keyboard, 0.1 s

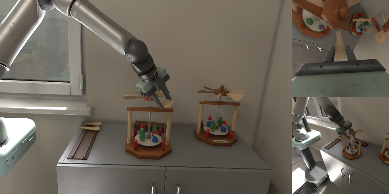R 81 258 820, 49 82 29, 68 -56 47, 34. Camera 492, 1 29 96, 100 -5 0

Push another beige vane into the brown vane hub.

> a1 w2 x10
